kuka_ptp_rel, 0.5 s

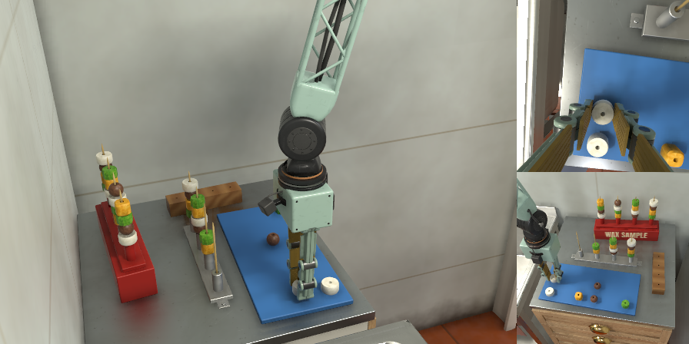R joints -68 43 122 0 15 -21, 274 592 946, 0 0 -100, 100 -3 0, 36. Torso joints 255. Camera -581 931 1689, 85 -25 -47, -30 -95 -3

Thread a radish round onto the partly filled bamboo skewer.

PTP_REL {A1 3.24, A2 -2.36, A3 -8.78, A4 -0.52, A5 11.36, A6 -3.29}
GRIP(31.6)
